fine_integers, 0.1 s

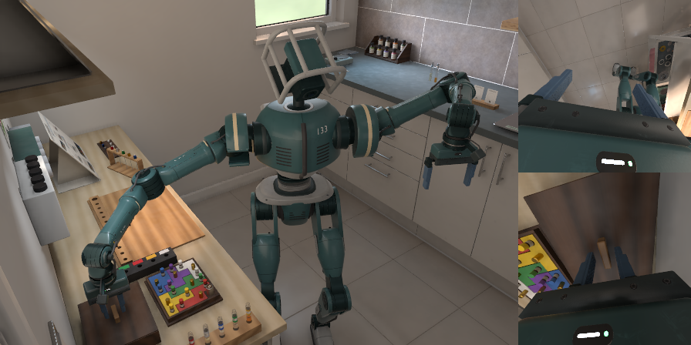R 462 -600 82, 0 -1 -100, 42 -91 0, 36. L 345 380 355, 0 0 -100, 0 -100 0, 110. Base. Camera 1319 -203 1013, -86 4 -51, 7 100 -4
46179,-59982,8221,30627,6760,-98,3558,34485,38030,35521,31410,10,1,11000,0,0,0

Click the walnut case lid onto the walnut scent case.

46171,-59981,7271,30624,6758,-82,3558,34476,38031,35526,31408,9,2,11000,-20,-12,-1
